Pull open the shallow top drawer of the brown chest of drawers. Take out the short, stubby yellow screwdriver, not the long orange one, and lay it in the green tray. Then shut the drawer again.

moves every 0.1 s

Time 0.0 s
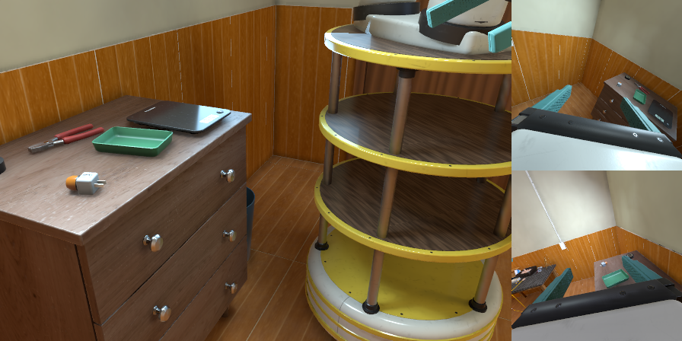C526 R472518526460519410409506541110e524422590 L562520391410540481475491596110e621411438

R501499501 L501499501
L495504500500502500500
L487512500500504499500
L477521500500507497500
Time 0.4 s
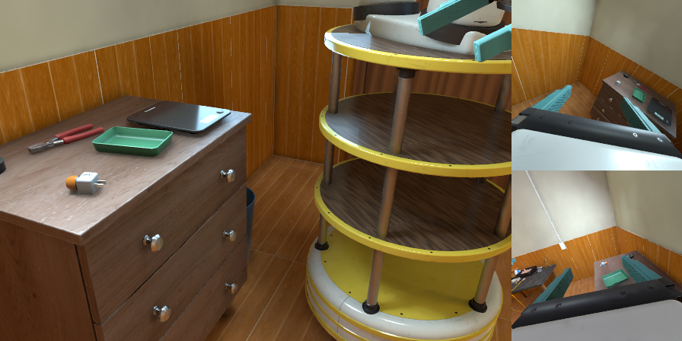C526 R472518526460519410409506541110e524421590 L558523391410541485479491597110e620413435

L468527500500510497500
L463532500500511497500
L462534501500511496500
L462534503499510496500
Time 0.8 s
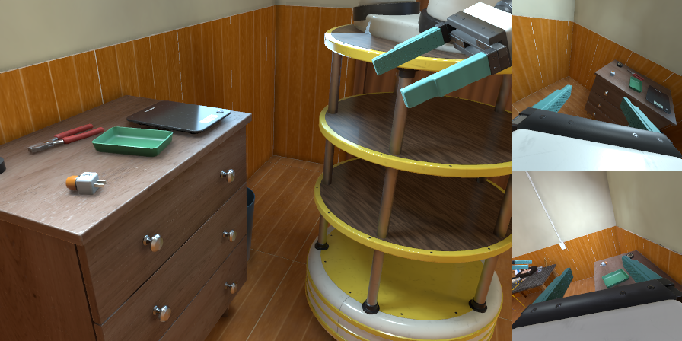C526 R472518526460519410409506541110e524421590 L541538392411546500496492600110e613423422

L462534503499510497500
L462534504499510497500
L462534505499509497493
L462533506499508497500
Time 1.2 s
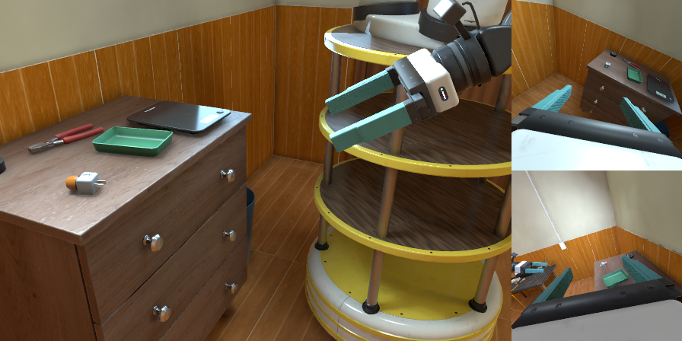C526 R472518526460519410409506541110e524421590 L524554395414549513511493599110e602436411

L462533507499508497488
L462534508498508497500
L462534508498507498495
L463534509499506498500
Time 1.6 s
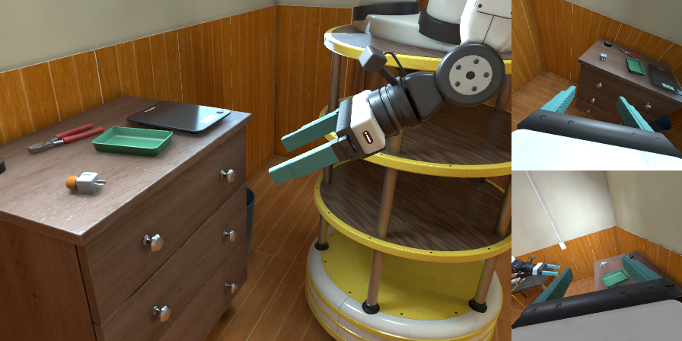C526 R472518526460519410409506541110e524421590 L506569399418553522523495597093e589450404

L463533510499506498495
L463533511498506499500
L464534511498506499496
L464534512498505499500
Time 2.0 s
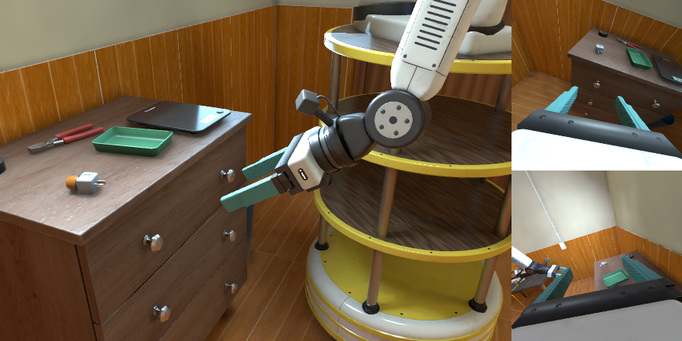C526 R472518526460519410409506541110e524421590 L490585405421554529532496595084e576465402

L464534513498504499495
L464535513498504499500
L465535513498503499495
L466535514498503500500
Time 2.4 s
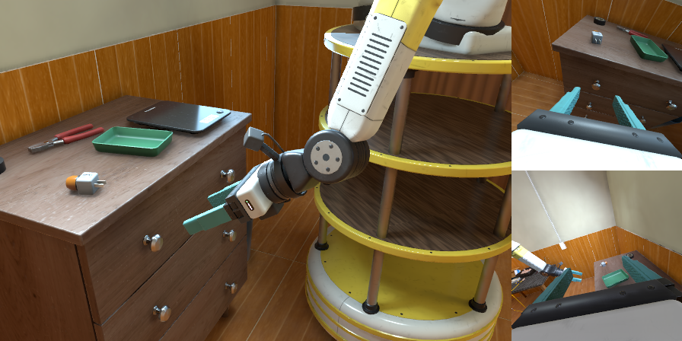C526 R472518526460519410409506541110e524421590 L474601411424556533538498592074e563481404

L466535514498502500495
L466535513498501500500
L467533513498501500496
L470529512
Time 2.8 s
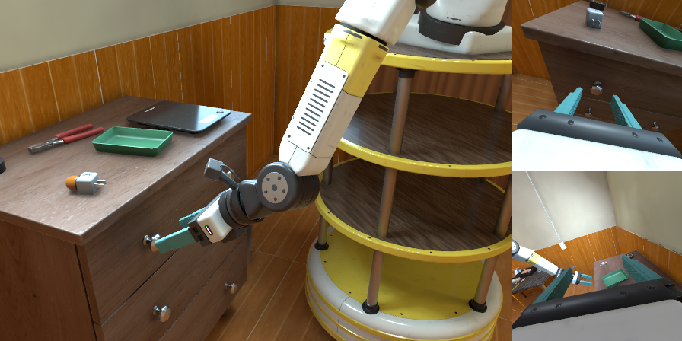C526 R472518526460519410409506541110e524421590 L459617418425557534541500591065e552499411

L474523511499500500495
L479516508
L484511506500499500500
L490506504
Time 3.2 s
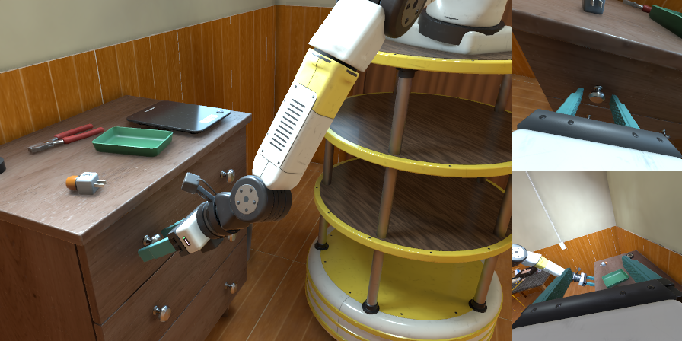C526 R472518526460519410409506541110e524421590 L450624422425557534541500591060e546510417

hold
hold
L501499500500500500460
L501500500500500500460
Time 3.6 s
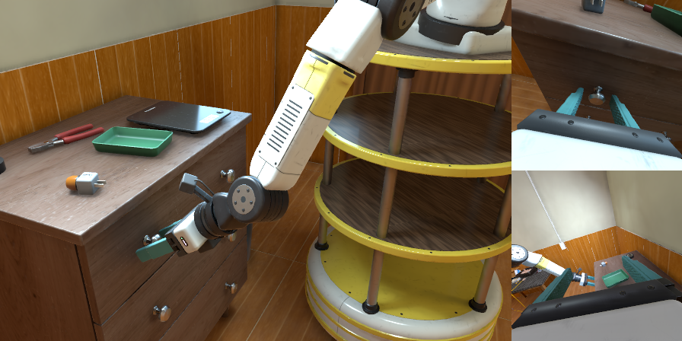C526 R472518526460519410409506541110e524421590 L450624422425557534541500591060e545511418

L501500500500500500460
hold
hold
L501498500500500501460
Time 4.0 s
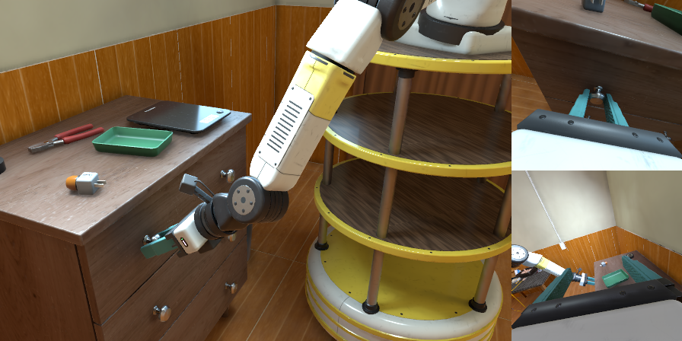C526 R472518526460519410409506541110e524421590 L450624422425557534541500591034e545511418

L501498500500500501490
L501498500500500500490
L501498500500500500490
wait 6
L506498498
L513498495
L525498491
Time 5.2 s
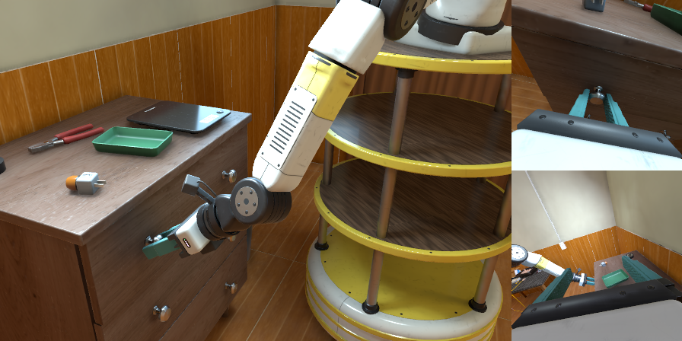C526 R471518526460519410409506541110e524421590 L452624421425557534541500591034e546511417

L535498487
L541498485
L543498484
L544498484
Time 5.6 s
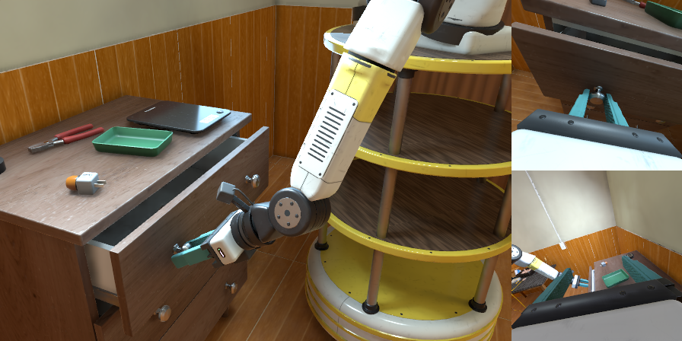C526 R472518526460519410409506541110e524421590 L467624414425557534541500591034e554507410

L545498484500500500500
L545498484
L545498484
L545498484
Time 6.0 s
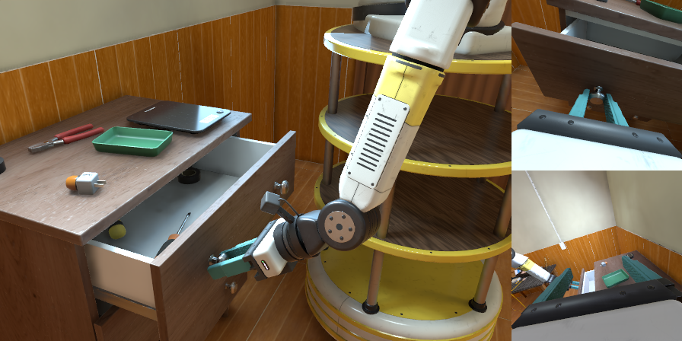C526 R472518526460519410409506541110e524421590 L485624407425557534541500591034e564505403

L544498484
L542498485
L538498486
L533498488
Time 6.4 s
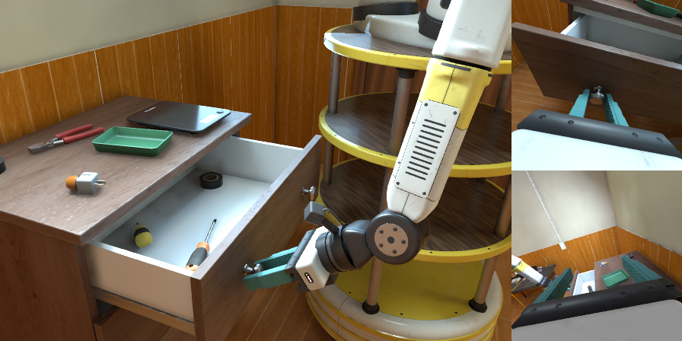C526 R472518526460519410409506541110e524421590 L500624400425557534541500591034e573503399

L529499490
L524499492
L519499494
L513499496
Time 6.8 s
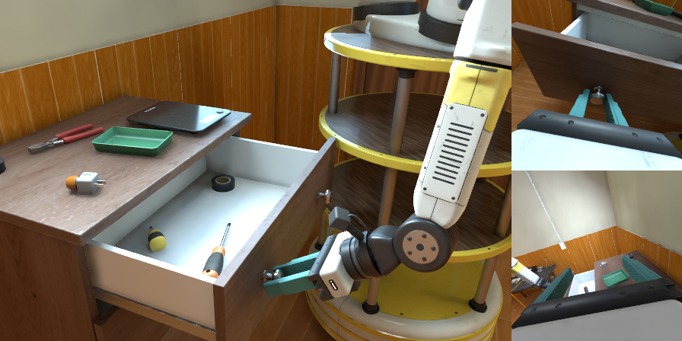C526 R472518526460519410409506541110e524421590 L507624397425557534541500591034e578503397

hold
L506499499
hold
L506499499500500500526
hold
L505499499
L504499500
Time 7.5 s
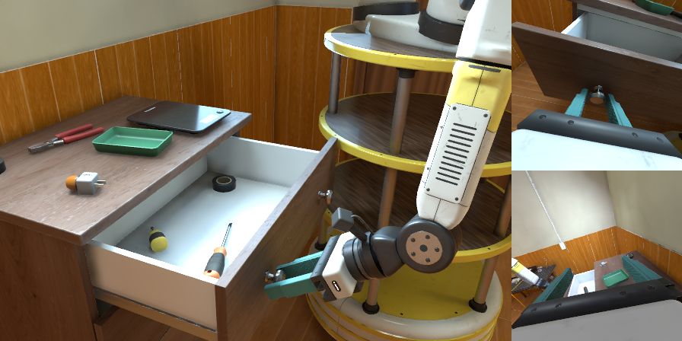C526 R472518526460519410409506541110e524421590 L508624396425557534541500591054e579503397

hold
L499500502
hold
L499500501
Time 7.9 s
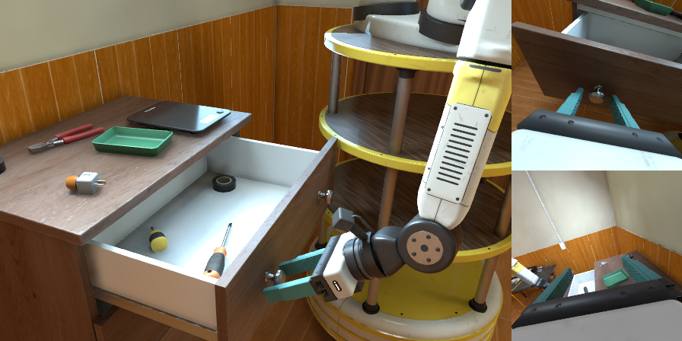C526 R472518526460519410409506541110e524421590 L508624396425557534541500591060e579503396

L499499501
L503494500
L511485497
L515472494500501500500
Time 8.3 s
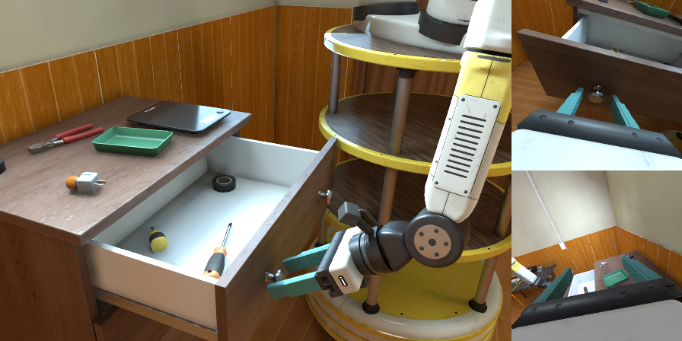C526 R472518526460519410409506541110e524421590 L511620395425557534541500591060e580500396

L514460495500503499500
L506453497500504499500
L496450499500505500500
L485454504499506500500
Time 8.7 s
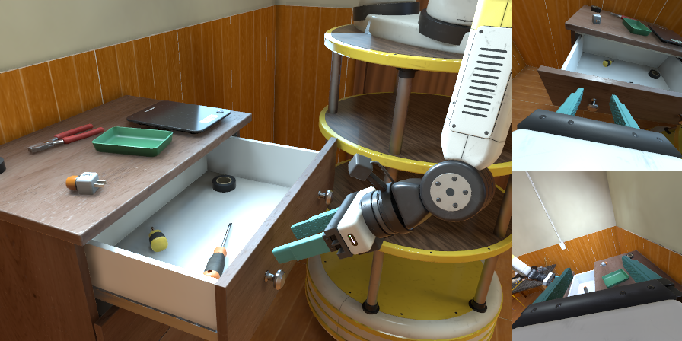C526 R472518526460519410409506541110e524421590 L511599394427558538546500589060e580482396

L474462510499507499500
L464476517500507498500
L458490521500507498500
L456500524499507499500
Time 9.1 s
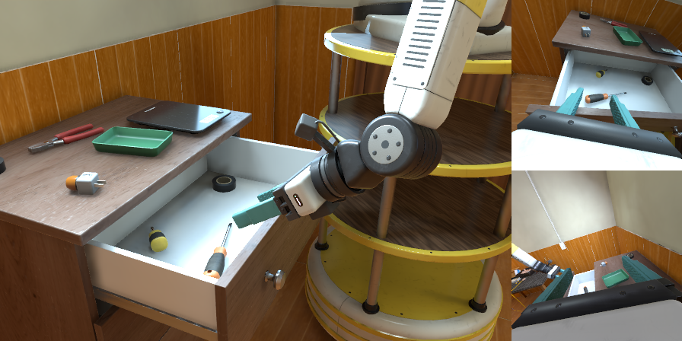C526 R472518526460519410409506541110e524421590 L495591402434560545555500583060e570473402

L456507525499506498503
L458512526499505498500
L459515526499504498500
L460519526498503498500
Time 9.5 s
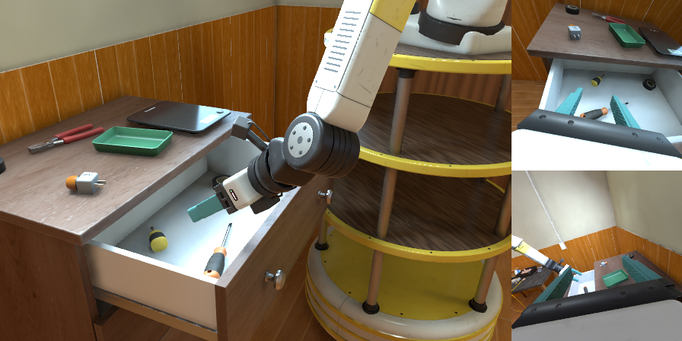C526 R472518526460519410409506541110e524421590 L477597414439563549562499579063e556479409

L462521526498503498500
L464524526498503498500
L466528525498502498503
L472530522497501498500
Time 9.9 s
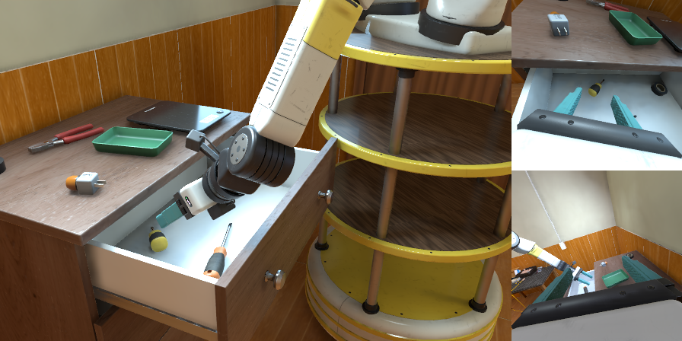C526 R472518526460519410409506541110e524421590 L463608425443566550565499576066e544490417

L479530517497501498500
L485525512
L491519508499500499500
L495511505
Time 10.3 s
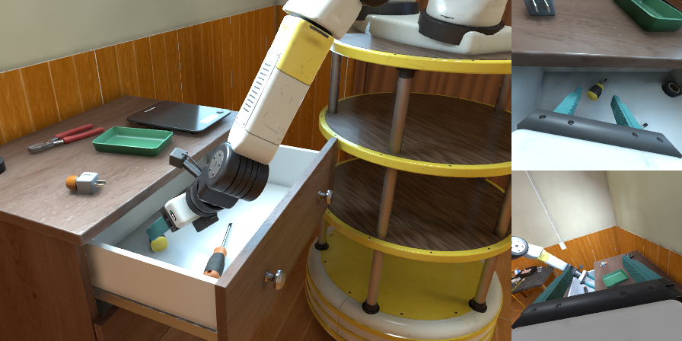C526 R472518526460519410409506541110e524421590 L455620432446568549566499575066e538501424

L499504502
hold
hold
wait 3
L501498500
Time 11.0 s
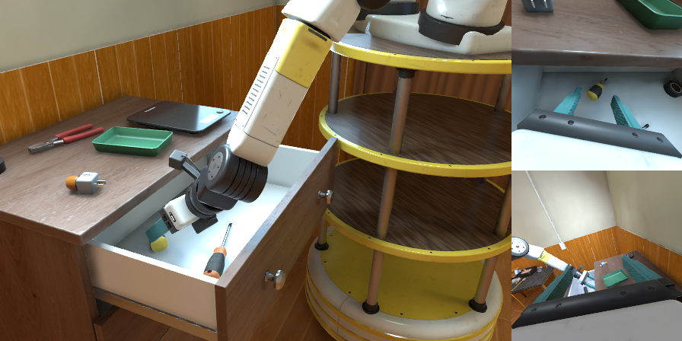C526 R472518526460519410409506541110e524421590 L455620432446568548566499575066e538502424

hold
hold
L501501501
L496508504499500500500
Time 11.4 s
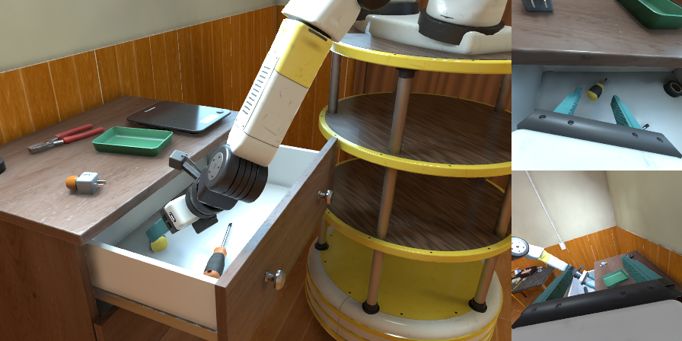C526 R472518526460519410409506541110e524421590 L455621432445569548566500575066e538502424

L490516508
L487521511
L487523511
L489519509499499501500
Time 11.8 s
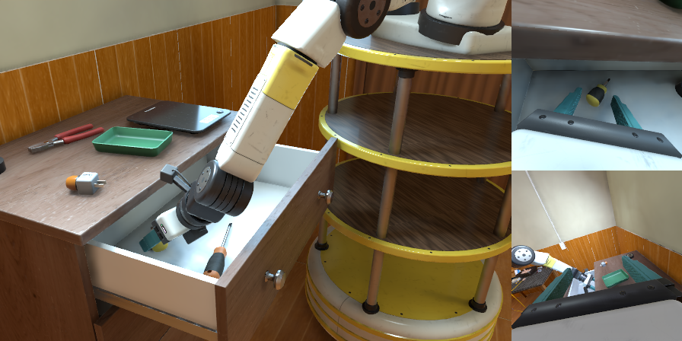C526 R472518526460519410409506541110e524421590 L449631437446569548566500575066e535513429

L492513507
L496506504
L499502501500500500500
hold
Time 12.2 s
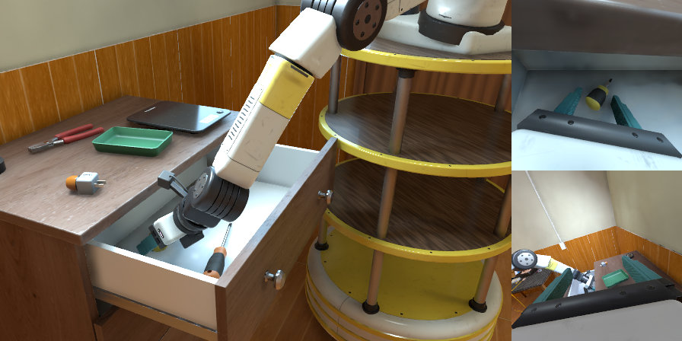C526 R472518526460519410409506541110e524421590 L448633438445569547566500575066e535518432

L501499500500500500460
L501498500500500500460
L501498500500500500460
hold
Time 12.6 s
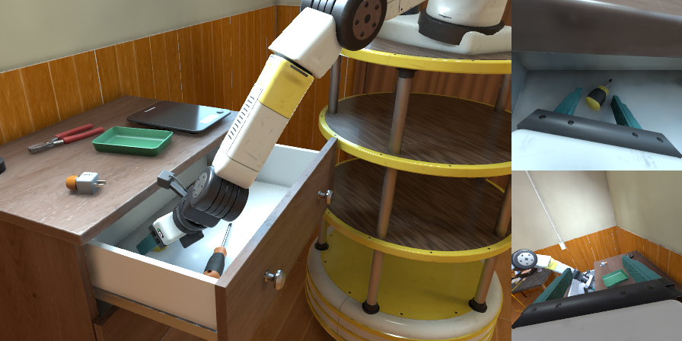C526 R472518526460519410409506541110e524421590 L448633438445569548566500575060e535518432

hold
L501499500500500500460
L501500501500500500490
L501500501500500501490
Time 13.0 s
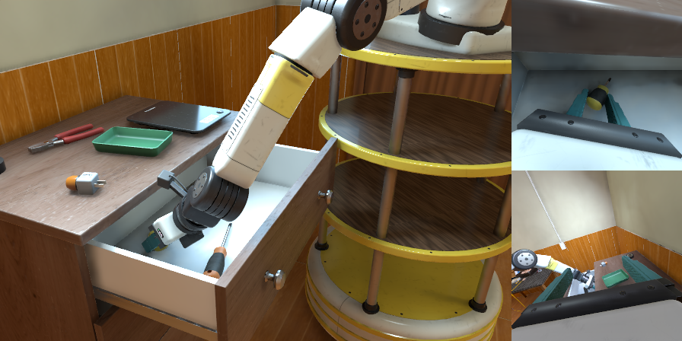C526 R472518526460519410409506541110e524421590 L448633438445569548566500575040e535518432

L501500501500500500490
hold
hold
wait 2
L503489499
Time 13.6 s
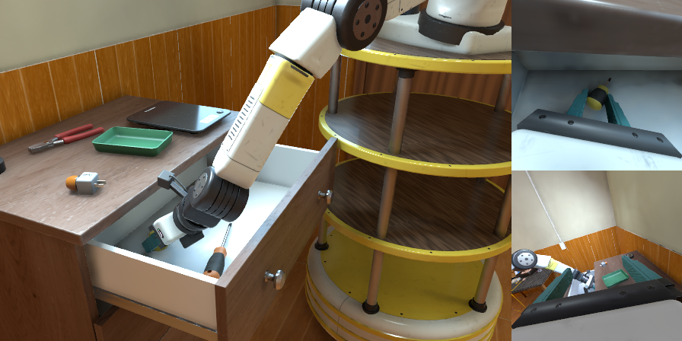C526 R472518526460519410409506541110e524421590 L448633438445569548566500575040e535518432

L507477496e499474493
L513467492500500501500e502463488
L520462491501500501500
L529463488
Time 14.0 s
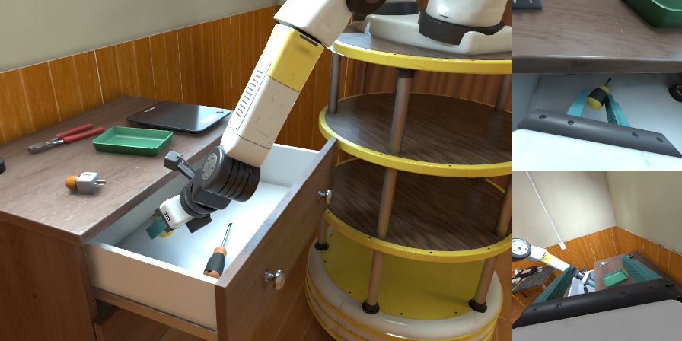C526 R472518526460519410409506541110e524421590 L453621435444568547565501576040e536502426

L537467487502499500500
L540470489502498500500
L540470492502498500500
L535465498502497501500
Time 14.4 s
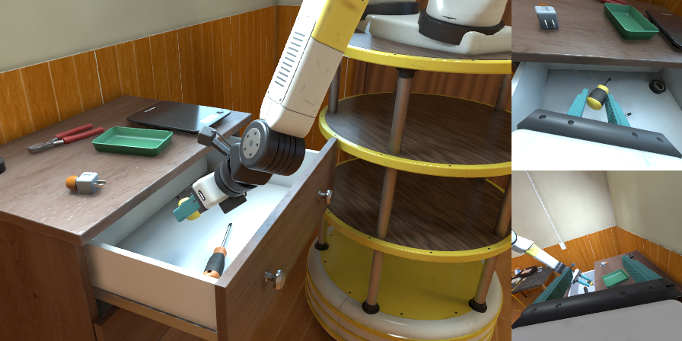C526 R472518526460519410409506541110e524421590 L469607429443568546563500578040e546483416

L526461504502496501500
L511458513502495502500
L496457522502494502500
L484461527501494502500
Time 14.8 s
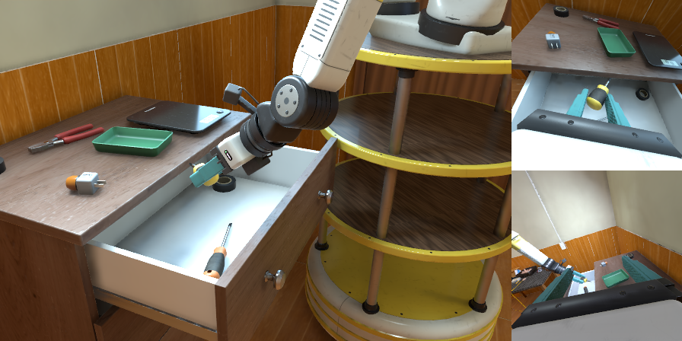C526 R472518526460519410409506541110e524421590 L475589434438565543556499583040e555466413

L476467530501494501500e495477513
L471473531501495501500
L468478532500495500500
L466482533500495500500
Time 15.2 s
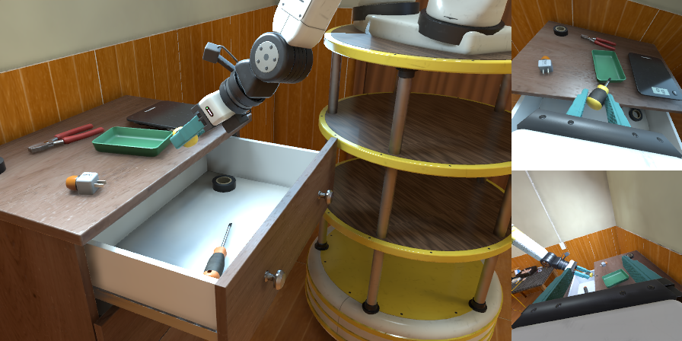C526 R472518526460519410409506541110e524421590 L463577448434565538549499587040e552457420

L465486534500496499500
L464492532499495498500
L464497531499495498500
L468502525498495499500
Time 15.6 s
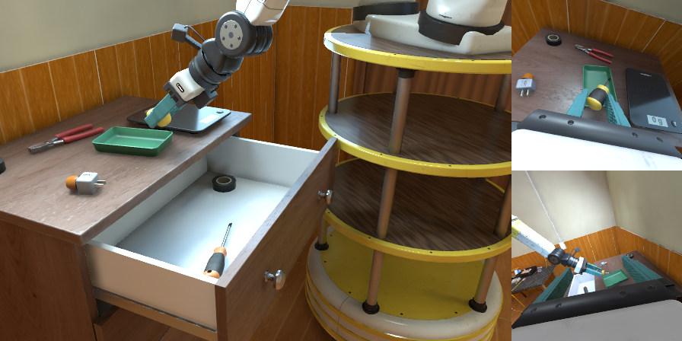C526 R472518526460519410409506541110e524421590 L447574463433567533543498590040e542456431

L474508519498495499500
L481510512498495499500
L487510505498496499500
L494506501
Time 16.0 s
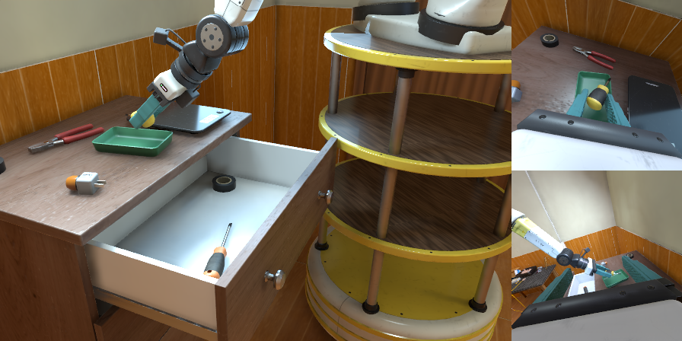C526 R472518526460519410409506541110e524421590 L438578469432569526537500593040e532458443

hold
hold
hold
L498506502500499500500
